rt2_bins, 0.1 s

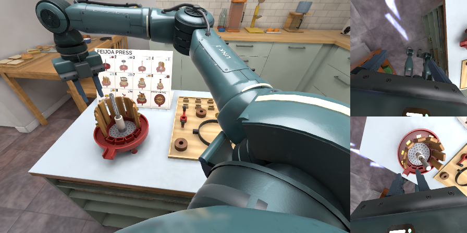R 539 -200 253, 0 0 -100, -18 -98 0, 36. L 413 226 341, 0 0 -100, 0 -100 0, 110. Base. Head -50 41. Camera 84 -64 511, 49 -58 -66, -76 -65 0

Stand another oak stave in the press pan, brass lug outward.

0 119 112 128 127 128 134 171 128 128 128 128 128 128 0 128 128 128 128 128
